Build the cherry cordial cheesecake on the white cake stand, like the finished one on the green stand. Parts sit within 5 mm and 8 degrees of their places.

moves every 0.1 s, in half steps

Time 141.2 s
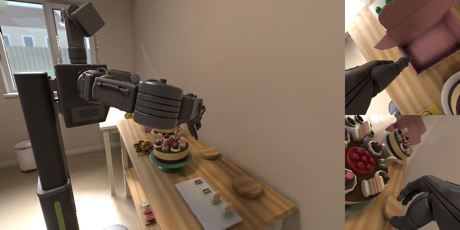C515 R526575431531594511484494599028t512519605i520559605m505560605r492534556l482533550e491517340 L441567554536571439535429439011t558426573i525406600m505399606r484405600l465419587e359506554

R532520363500482486500
R532522363499480484500
R531522365499480484500
R531522365499480484500
R532522366499480484500e449500471 Le502502501
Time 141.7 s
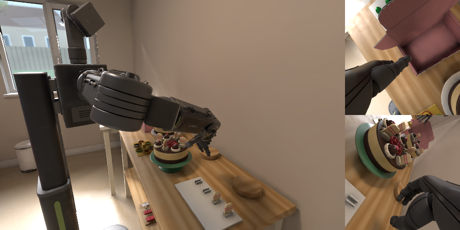C515 R532579405538591515471496596028t512519605i520559605m505560605r492534556l482533550e476513328 L441567554536571439535429439011t558426573i525406600m505399606r484405600l465419587e359506555

R530530369500480486500
R527542377500482486500
R523564399501486488500
R516580426499490492500
R509578457
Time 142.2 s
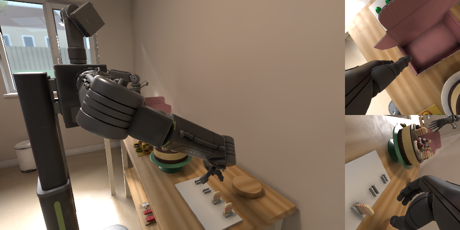C515 R539592380544587521459498591028t512519605i520559605m505560605r492534556l482533550e472515325 L441566554536571439535429438011t558426573i525406600m505399606r484405600l465419587e359507555

R501562481498496496500
R499536494
R498516499
hold
hold
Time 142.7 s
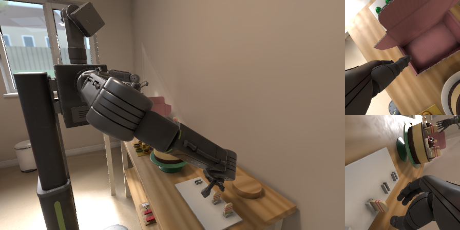C515 R539599379545587521458499591028t512519605i520559605m505560605r492534556l482533550e475517327 L441567554536571439535429438011t558426573i525406600m505399606r484405600l465419587e359507555

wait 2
R497498500
R497504500t500506500i500496500m500496500
R496514502
R495524504t500505500i500496500m500496500
R496534502498500499500t500505500i500496500m500496500
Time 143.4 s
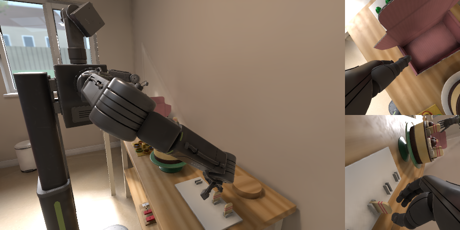C515 R539601379545587521458499591019t513524605i520556605m505556605r492534556l482533550e477517328 L441567554536571439535429439011t558426573i525406600m505399606r484405600l465419587e359507555

R497534500t500505500i500496500m500496500
R497532500t500505500i500496500m500496500
R496524499t500505500i500496500m500496500
Rt500505500i500496500m500496500
Rt500505500i500496500m500495500
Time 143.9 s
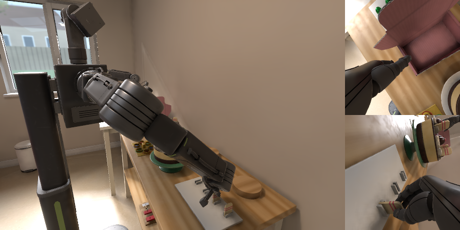C515 R538607380545587521458500591004t513532605i520549605m505549605r492534556l482533550e480518330 L441567554536571439535429439011t558426573i525406600m505399606r484405600l465419587e359507555

Rt500505500i500496500m500495500
Rt500500499i500495500m500501500
Rt500504498i500499499m500499499
Rt501509497i499498499m500497498r500500498l501500499
Rt501511497m500495499l501500498
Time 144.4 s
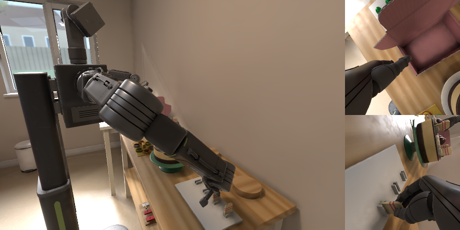C515 R538607380546587521458500591002t512533605i520547605m506548605r492534555l482533550e480518330 L441567554536571439535429439011t558426573i525406600m505399606r484405600l465419587e359507555

Ri499497499r500500497
Rt501508497i499496498m499495498l501500498
R499498502r500500498l500500498
R498500503r500500498l500500498
hold
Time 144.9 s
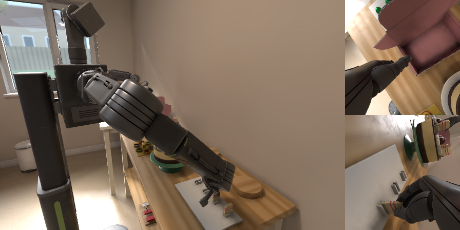C515 R539607380546587521458500591001t512533604i519547605m505547605r492533551l482533547e480518330 L441567554536571439535429439011t558426573i525406600m505399606r484405600l465419587e359507555

Ri500497499m500496498r500500498l500500498
hold
hold
R498484499
R497466500r500501499l500501499
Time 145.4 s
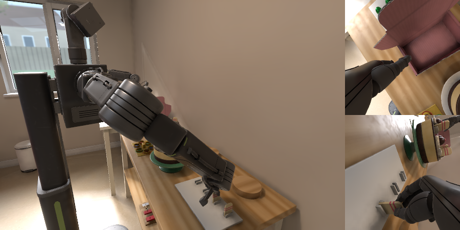C515 R538607380546587521458500591001t512534604i520547605m505548605r492533550l482533545e480518330 L441567554536571439535429439011t558426573i525406600m505399606r484405600l465419587e359507555

R497440500
R497418500
R498394499
R498378499r500501499l500501499
R498368499
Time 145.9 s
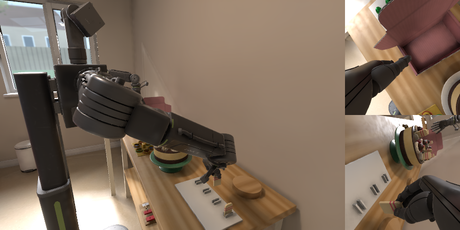C515 R538589380546587520458500591001t513534604i520547605m505547605r492534549l482534544e471515325 L441567554536571439535429439011t558426573i525406600m505399606r484405600l465419587e359507555

R498364503
R493368520502498501500
R487378542502494501500
R479406574502490501500
R471436599500486500500
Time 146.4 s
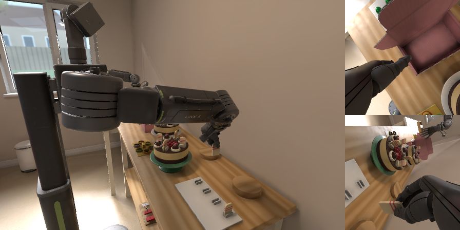C515 R536561388545587522455500589001t513534604i520547605m505547605r492535548l482535543e466511322 L441567554536571439535429438011t558426573i525406600m505399606r484405600l465419587e359507555

R465466620500484500500
R462488628500482500500
R463500631503482500500
R461502630503480500500
R461504630503480500500
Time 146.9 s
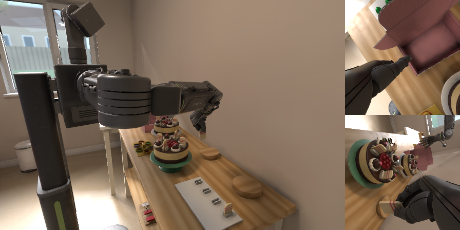C515 R530559413542587527445501584001t513534604i520547605m505547605r492535548l482535543e477512328 L441567554536571439535429439011t558426573i525406600m505399606r484405600l465419587e359507555

R461504630502482501500
R461504630502482501500
R461504630502482501500e583516577
R461504630501482498500e581510585
R461504630501482498500
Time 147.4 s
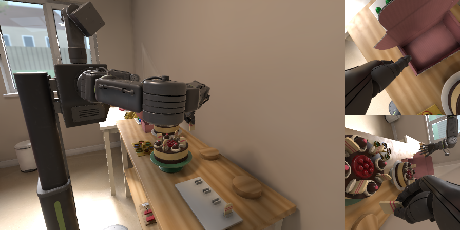C515 R521560444537587533433500575001t513534604i520547605m505547605r492535548l482535543e494516343 L441567554536571439535429438011t558426573i525406600m505399606r484405600l465419587e359506555

R461504630501482498500
R461504630503482500500t501508498m500495497
R463504631503482500500
R461504630502482501500
R462504628500482500500e543510629
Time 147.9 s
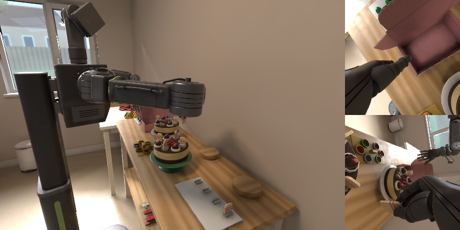C515 R513562472532587538424500565001t513533605i520547605m506547604r492535548l482535543e508519366 L441567554536571439535429438011t558426573i525406600m505399606r484405600l465419587e359507554

R462504628501482498500e533506632
R464504629501482498500e524504635
R464504629503482500500e513508633
R464504629503482500500e503512637
R464504629501482498500e491514639
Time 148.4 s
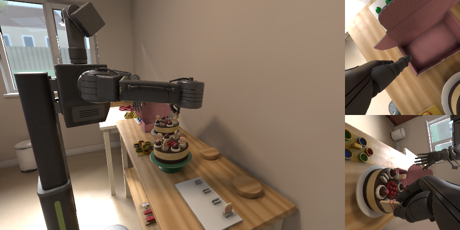C515 R505563501527587542416500554001t513533605i520547605m506547604r492535548l482535543e513520395 L441567554536571439535429439011t558426573i525406600m505399606r484405600l465419587e359507554

R464506629501482498500e480514641
R464506626501482498500e469514643
R464506626503482500500e457516639
R465508625503482500500e443518641
R468518617503484500500e432520633
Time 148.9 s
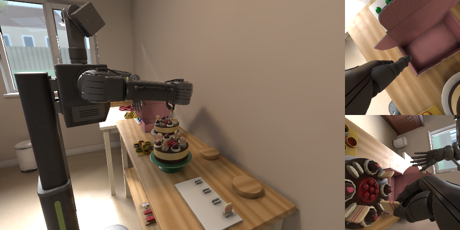C515 R498564526521587545410500543001t513533605i520547605m506547604r492535548l482535543e506523425 L441567554536571439535429439011t558426573i525406600m505399606r484405600l465419587e359507554

R472530601501486498500
R481538568
R490540535501496498500
R499528509
hold
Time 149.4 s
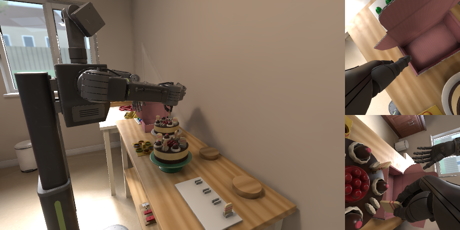C515 R494572541518587546407500537001t513533605i520547605m506547604r492535548l482535543e495527441 L441567554536571439535429439011t558426573i525406600m505399606r484405600l465419587e359506554

hold
Rm499497499
hold
hold
hold
hold
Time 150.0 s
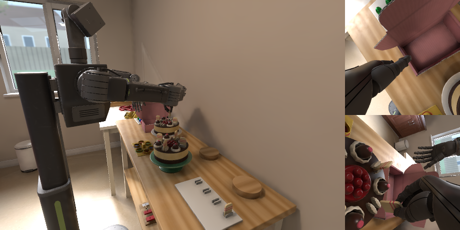C515 R494572541519587546407500537001t513534605i520547605m505547605r492535548l482535543e495528441 L441567554536571439535429439011t558426573i525406600m505399606r484405600l465419587e359507554

R500498493
R500498493
R500498493
hold
hold
hold
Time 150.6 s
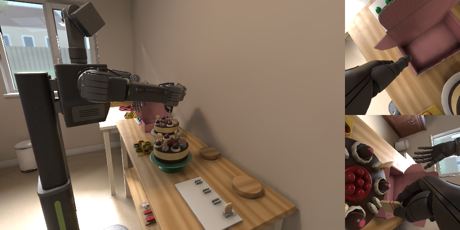C515 R494572540519587546407500537001t513534605i520547605m505547605r492535548l482535543e496528441 L441567554536571439535429439011t558426573i525406600m505399606r484405600l465419587e359507554

R498510496500496500500
R498520496500494497500
R496526495500494497500
R498526496
R498524496t499508497m500496498
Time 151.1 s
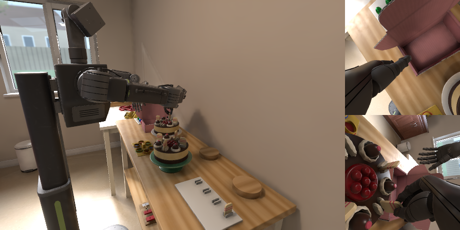C515 R494577540518587547406501534001t513534605i520547605m505547605r492535548l482535543e495530441 L441567554536571439535429439011t558426573i525406600m505399606r484405600l465419587e359507554

R498520496
R498512496
hold
hold
hold
R498500496500498500500t500506498i499497499m500497499
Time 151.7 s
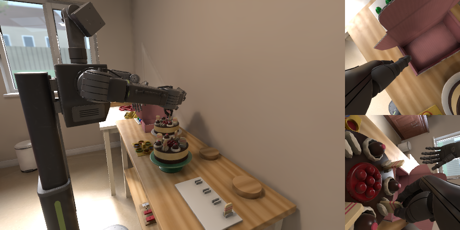C515 R494579540518587547406502534001t512533605i520547605m505547605r492535548l482535543e494531442 L441567554536571439535429439011t558426573i525406600m505399606r484405600l465419587e359506554

Rt500502500i500499500m500499500
R501500496t500499500i500501500m500501500
R501496496t500499500i500502500m500501500
R501484496t500498500i500502500m500502500
R498466496t500498500i500503500m500503500
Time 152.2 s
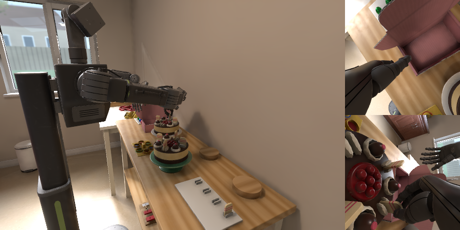C515 R494579540518587547406502533005t512531605i520549605m506549605r492535548l482535543e494531442 L441567554536571439535429439011t558426573i525406600m505399606r484405600l465419587e359507554

R498438496t500493500i500506500m500506500r500500501l500500501e511462498
R499414494t500488499i500511500m500511500r500498502l501498502
R505396479498502499500i500508500m500508500r500499505l501498503
R509392460497506500500l500499502
R519418425498510503500r500500503l500500502
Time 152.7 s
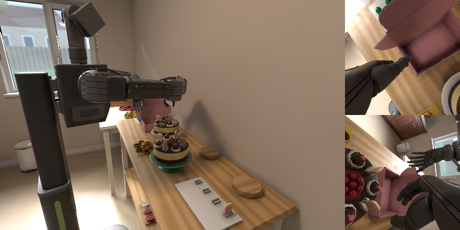C515 R495559536519587545406502535028t512519604i520560605m506559605r492534553l482533546e499521438 L441567555536571439535429439011t558426573i525406600m505399606r484405600l465419587e359507554

R527452397497514505500e561476401
R535488375495516507500r500500502l500500501e561490381
R538508368494516508500l500500501e551498374
R537518366494516508500l500500501
R537522366493516507500l500500501
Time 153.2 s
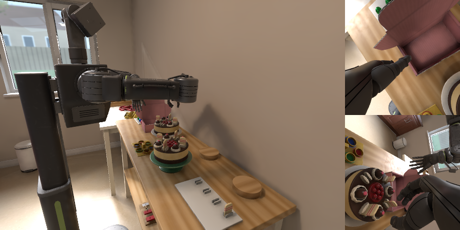C515 R503558511521589541411500546028t512519604i520560605m506559605r492534555l482533548e511518413 L441567554536571439535429439011t558426573i525406600m505399606r484405600l465419587e359507554

R537524366494516505500l500500502
R538524368494516505500e510508379
R538524368493516507500e501504378
R538524368493516507500e493502379
R538524368493518507500
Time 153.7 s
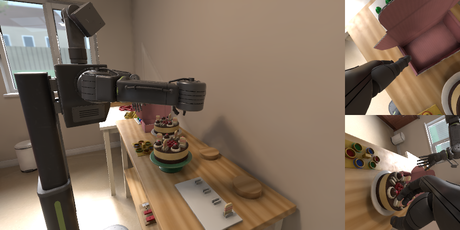C515 R511562483522591534418498557028t512519604i520560605m506559605r492534555l482533550e513520386 L441567554536571439535429439011t558426573i525406600m505399606r484405600l465419587e359507554

R537524366494518505500
R537524366494516505500
R537524366494516505500
R538522368493516507500
R538522368493518507500e456488407
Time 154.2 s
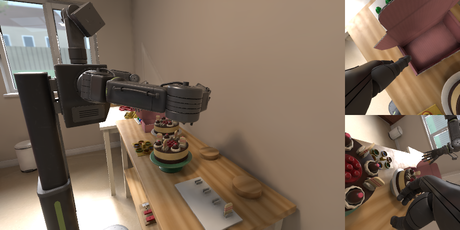C515 R519567455522594528426497567028t512519604i520560605m506559605r492534555l482533550e506521362 L441567554536571439535429439011t558426573i525406600m505399606r484405600l465419587e359507554

R538524368493518507500
R538524368494518505500
R537524369494516505500
R537522369494516505500
R537522369494516505500
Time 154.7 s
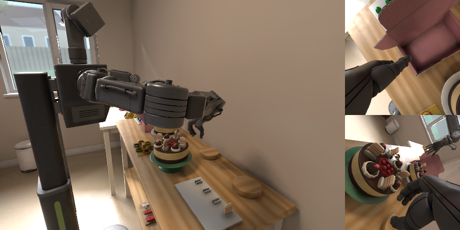C515 R528572427521595521435497576028t512519604i520560605m506559605r492534555l482533550e495518344 L441567554536571439535429439011t558426573i525406600m505399606r484405600l465419587e359507554

R537520369494518505500
R536520371494518505500
R536522371494516505500
R536522371494516505500
R536522371494516505500
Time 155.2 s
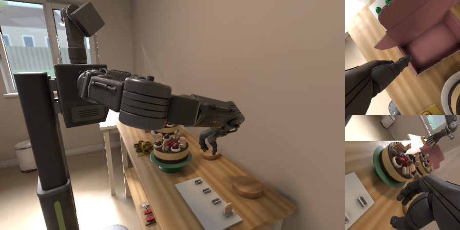C515 R536577399519597515445497583028t512519604i520560605m506559605r492534555l482533550e486515334 L441567554536571439535429439011t558426573i525406600m505399606r484405600l465419587e359507554

R538520372494518505500
R538524372494518505500
R536532374492516504500
R533546381492516504500
R526566405495512504500
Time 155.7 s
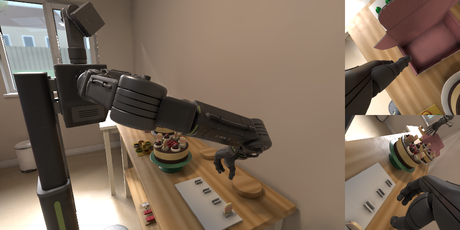C515 R544584372516598509456499590028t512519604i520560605m506559605r492534555l482533550e483515332 L441567554536571439535429439011t558426573i525406600m505399606r484405600l465419587e359507555

R518580434496510502500
R510576463
R503560482
R498536496
hold
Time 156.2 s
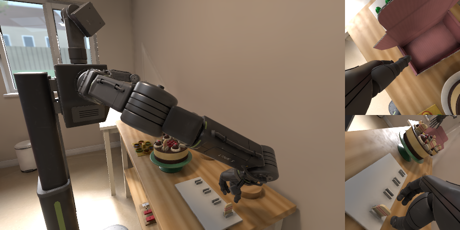C515 R546598365516598508458500591028t512519604i520560605m506559605r492534555l482533550e487519336 L442567554536571439535429439011t558426573i525406600m505399606r484405600l465419587e359507555

R497504500
hold
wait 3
R497498500
R495498504
hold
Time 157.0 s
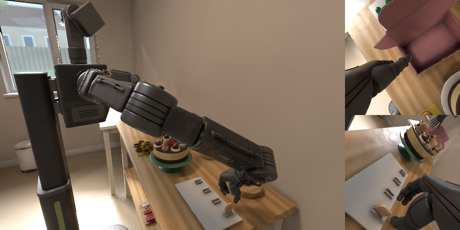C515 R546598366516598507458500591028t512519604i520560605m506559605r492534555l482533550e487519336 L441567554536571439535429438011t558426573i525406600m505399606r484405600l465419587e359507555

hold
hold
R497510500t501501500i500499500m500498500
R494522501t501504500i500496500m500495500
R494532501
R494538501t500504500i500496500m500495500
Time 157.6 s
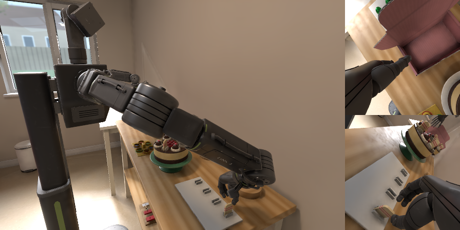C515 R545601366516598507458500591022t513522604i520557605m506555605r492534555l482533550e488520337 L441567554536571439535429439011t558426573i525406600m505399606r484405600l465419587e359507555

R496536499t500503500i500496500m500495500
R496530499t500503500i500496500m500495500
R498518499t500503500i500496500m500495500
Rt500503500i500496500m500495500
Rt500503500i500496500m500495500
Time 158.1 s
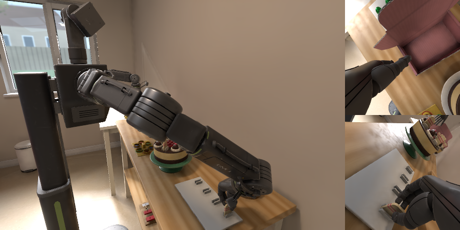C515 R545607366516598507458500591012t513526604i520551605m506549605r492534555l482533550e490523338 L441567554536571439535429438011t558426573i525406600m505399606r484405600l465419587e359507555

Rt500504500i500495500m500495500
Ri500495500m500495500
Rt500504500i500495500
Rt499500500m500498499
Rt500505498i499499499m499497498l501500499
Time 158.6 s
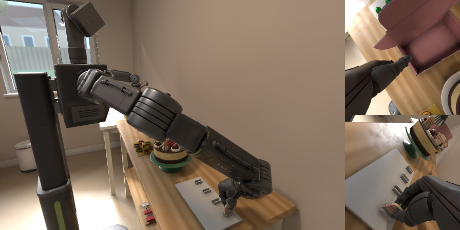C515 R545607366516598507458500591003t513528605i520544606m506543606r492534555l482533550e490523339 L441567554536571439535429439011t558426573i525406600m505399606r484405600l465419587e359507555

R497490500t501508497i499499498m499496497r500500497l501500498
R497476500i499499499
R497450500i500497499m500495498l500500498
R497424500r500500498l500500498
R490408517500496500500t500507498r500500498
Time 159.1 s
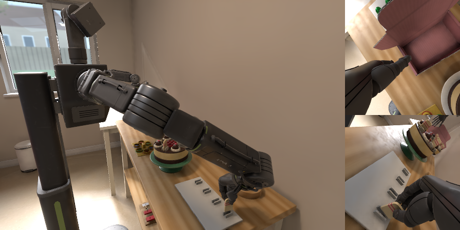C515 R545602366516598507458500591002t513530604i520545605m506543605r492534552l482533547e487520336 L442567554536571439535429438011t558426573i525406600m505399606r484405600l465419587e359507555

R476404547500492500500
R462412581499488502500i499497499r500500498l500500498
R454426605500484500500
R448440618500482500500
R446448624502482501500
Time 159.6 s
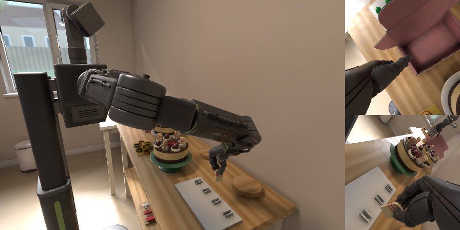C515 R538583383516598508451501587001t513530604i520544605m506543606r492534549l482533545e482514332 L441567554536571439535429439011t558426573i525406600m505399606r484405600l465419587e359507555

R443452624502482501500r499501499l500501499
R443454624502480501500
R443454624502480501500
R445454625502480501500
R443454624502482501500e549512542
